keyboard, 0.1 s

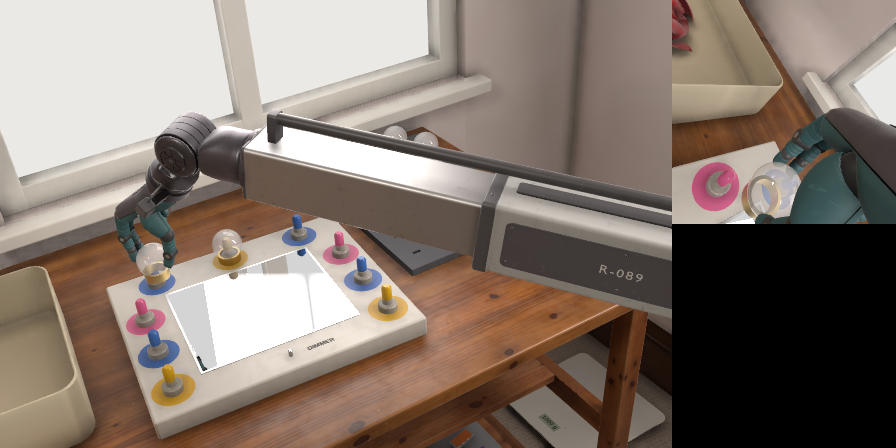R -344 642 956, 0 100 1, -87 0 49, 44, tips 15 15 122, 23 74 123, 5 74 123, -8 29 64, -17 31 57. Base. Camera 1566, -5 54 84, 100 10 0

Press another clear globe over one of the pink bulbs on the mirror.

> a9 f3 s6 x15
